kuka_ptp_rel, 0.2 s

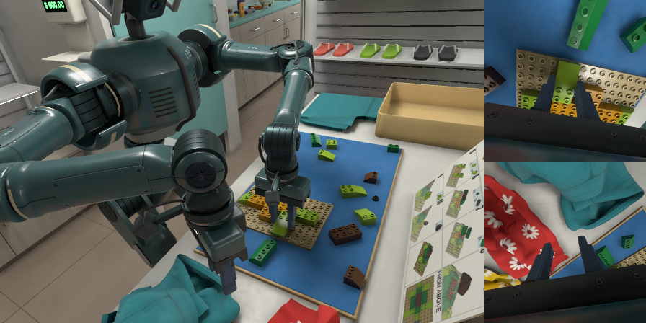R joints 100 63 -97 103 -85 91 -20, 449 -323 143, 0 0 -100, -86 51 0, 40. L joints 92 -1 -105 77 -84 76 -13, 440 -78 43, -1 0 -100, -100 2 1, 30. Torso joints 344. Base. Camera 667 -559 543, -47 70 -53, 86 51 -9

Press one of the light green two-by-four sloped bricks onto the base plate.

R: PTP_REL {A1 -0.08, A2 -0.11, A3 -0.03, A4 -0.27, A5 0.02, A6 -0.04, A7 -0.16}
L: PTP_REL {A1 -0.89, A2 -0.32, A3 -0.53, A4 -0.72, A5 -0.51, A6 -0.61, A7 -0.26}
L: GRIP(0.4)
